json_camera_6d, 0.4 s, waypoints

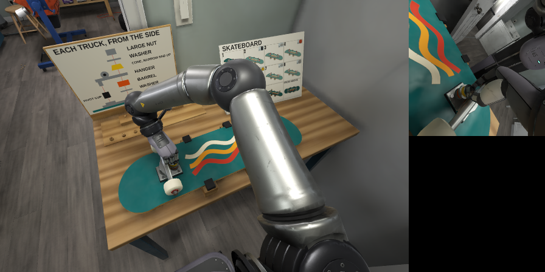R -104 75 593, 1 61 79, 64 60 -47, 4, tips 13 27 104, 13 50 105, 6 38 52, -9 36 47. Base. Head -25 52. Camera 635, 0 -62 -79
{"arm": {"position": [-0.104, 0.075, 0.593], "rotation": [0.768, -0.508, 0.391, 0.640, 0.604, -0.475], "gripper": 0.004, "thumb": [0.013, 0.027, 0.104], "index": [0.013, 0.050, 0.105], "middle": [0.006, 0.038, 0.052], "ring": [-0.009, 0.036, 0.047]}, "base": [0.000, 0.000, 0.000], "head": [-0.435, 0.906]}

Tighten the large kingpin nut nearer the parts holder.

{"arm": {"position": [-0.105, 0.074, 0.593], "rotation": [0.759, -0.512, 0.403, 0.651, 0.599, -0.465], "gripper": 0.000, "thumb": [0.017, 0.042, 0.099], "index": [0.016, 0.035, 0.100], "middle": [0.006, 0.038, 0.052], "ring": [-0.009, 0.037, 0.047]}, "base": [0.000, 0.000, 0.000], "head": [-0.435, 0.906]}
